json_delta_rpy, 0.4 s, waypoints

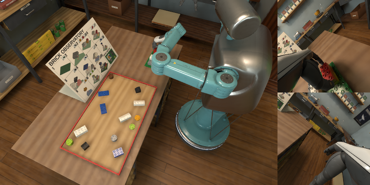R 419 -420 204, 0 0 -100, 98 -20 0, 96, tips 15 -12 123, 21 106 124, 4 106 125. L 513 -86 57, 0 0 -100, -100 3 0, 39, tips 15 -9 124, 15 -82 125, 6 -45 63. Base. Camera 309 808 888, 20 -51 -83, -93 -37 1

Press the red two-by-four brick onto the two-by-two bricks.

{"left": {"position": {"x": 2.8, "y": 2.0, "z": -5.3}, "grip": 0.25, "thumb": {"thumb_x": 1.0, "thumb_y": -19.4, "thumb_z": -2.0}, "index": {"index_x": 1.7, "index_y": 18.5, "index_z": -2.6}, "middle": {"middle_x": 0.0, "middle_y": -0.1, "middle_z": 0.0}}}
